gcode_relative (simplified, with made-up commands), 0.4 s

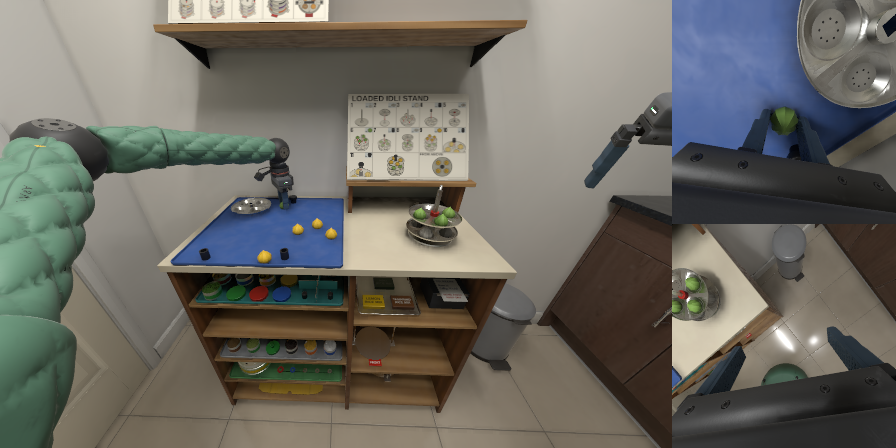R 571 -360 281, 33 -9 -94, -26 -97 0, 110. L 901 418 21, 0 0 -100, 72 69 0, 36. Base. Camera 149 21 397, 85 20 -49, 23 -97 0

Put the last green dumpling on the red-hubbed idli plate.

T1 G91 G1 X0.5 Y0.2 Z-0.2
T2 G91 G1 X-0.7 Y-0.2 Z14.2 A0.0 B0.0 C0.0 S33.0
